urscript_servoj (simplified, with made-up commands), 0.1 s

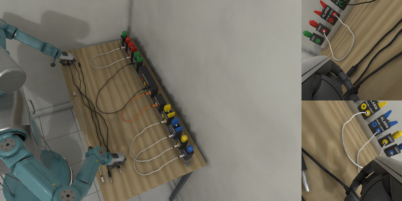R joints 102 67 -120 121 32 -57 69, 490 -334 18, 1 -21 -98, 100 8 0, 2, tips 18 34 106, 19 58 107, 7 44 64. L joints 64 94 -83 122 35 -44 54, 421 472 24, -1 20 -98, -100 -4 0, 2, tips 18 -34 106, 18 -58 108, 6 -44 64. Torso joints 247. Base. Camera 313 -801 1295, 33 51 -80, 91 -41 11
right: servoj([1.7772, 1.1765, -2.0910, 2.1076, 0.5593, -0.9994, 1.2051])
right: rq_move(249)
right: set_thumb([0.018, 0.034, 0.106])
right: set_index([0.019, 0.058, 0.107])
right: set_middle([0.007, 0.044, 0.064])
left: servoj([1.1169, 1.6492, -1.4409, 2.1214, 0.6091, -0.7747, 0.9457])
left: rq_move(249)
left: set_thumb([0.018, -0.034, 0.106])
left: set_index([0.018, -0.058, 0.108])
left: set_middle([0.006, -0.044, 0.064])
set_torso([0.247])
set_base([0.000, 0.000, 0.0000])

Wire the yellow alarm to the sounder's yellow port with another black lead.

right: servoj([1.8658, 1.1761, -2.1019, 2.1303, 0.6855, -0.9792, 1.0115])
right: rq_move(255)
right: set_thumb([0.018, 0.038, 0.105])
right: set_index([0.019, 0.054, 0.105])
right: set_middle([0.007, 0.045, 0.063])
left: servoj([1.1440, 1.6694, -1.3779, 2.2110, 0.7137, -0.7471, 0.7996])
left: rq_move(255)
left: set_thumb([0.018, -0.037, 0.105])
left: set_index([0.019, -0.053, 0.106])
left: set_middle([0.006, -0.045, 0.064])
